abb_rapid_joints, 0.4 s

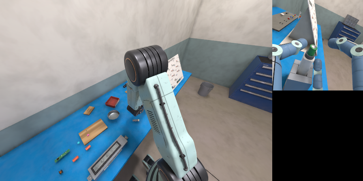R joints 19 22 136 70 -82 87, 290 -363 159, 3 -100 -2, -99 -3 -12, 44, tips 0 -30 147, 26 15 147, -26 15 146. Torso joints 201. Base. Camera 34 147 610, 52 -57 -64, -74 -67 0
MoveAbsJ [19.3,22.1,136.1,70.3,-81.8,86.7], vmax, fine, tool0;
g_MoveTo 44.5;
Set_thumb [0.0,-30.1,146.5];
Set_index [25.9,15.2,147.0];
Set_middle [-26.5,15.4,146.3];
Set_torso [201.4];
Set_base [0.0,0.0,0.0];

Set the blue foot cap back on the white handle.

MoveAbsJ [15.5,15.3,139.2,70.2,-76.7,83.0], vmax, fine, tool0;
Set_index [25.5,14.9,147.2];
Set_middle [-26.3,15.4,146.4];
Set_base [-0.1,-0.1,0.0];
